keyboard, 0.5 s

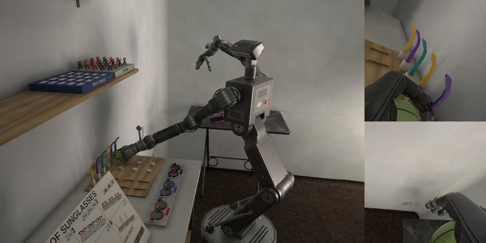R 158 330 2027, 0 100 0, -77 0 64, 96, tips 15 -12 123, 21 106 124, 4 106 125, -13 107 122, -28 104 102. L -386 719 1422, -94 31 15, 16 1 99, 0, tips 15 -39 124, 23 -53 125, 6 -53 125, -10 -40 59, -21 -40 54. Base. Camera 782, 0 34 94, 100 -1 0

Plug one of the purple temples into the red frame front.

L> s1 ring 0 -2 -3 little 0 -1 -2
